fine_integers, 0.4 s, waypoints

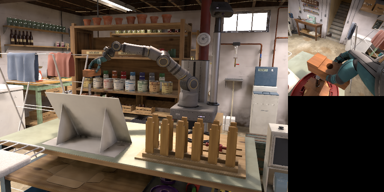R 417 -544 351, 50 -7 -86, -14 -99 0, 39, tips 13 13 105, 20 64 105, 6 64 105. Base. Camera 1757 325 461, -92 -36 -17, -37 93 1
41703,-54409,35129,29903,-2138,8085,3913,1348,1271,10452,1965,6447,10547,556,6442,10514,0,0,0

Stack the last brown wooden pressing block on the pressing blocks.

44915,-54050,31192,29802,-2024,8570,2429,1544,4091,9739,1899,5077,10303,511,5089,10097,0,6,0
